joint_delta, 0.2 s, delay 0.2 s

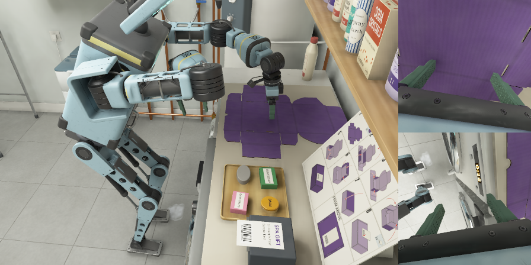R joints 129 11 -102 134 -100 83 34, 313 -20 908, 24 0 -97, 97 0 24, 84. L joints 119 7 -98 60 90 -81 52, 629 44 892, 9 2 -100, 1 100 2, 110. Torso joints 396. Base. Camera 473 -1098 1631, -11 79 -61, 99 11 -3

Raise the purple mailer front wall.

R500500501500501500498500 L494495492490500511496500 B500500500
